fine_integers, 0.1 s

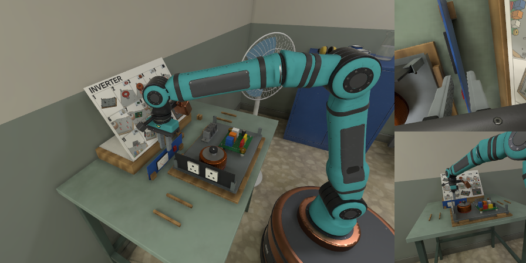R 599 529 904, 0 0 -100, 94 34 0, 21. Base. Camera 77 818 1385, 62 -53 -58, -66 -75 -1
59928,52879,90400,-18065,-25668,37,2135,0,0,0

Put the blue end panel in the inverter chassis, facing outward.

59920,52871,89316,-18053,-25690,10,2134,3,17,0
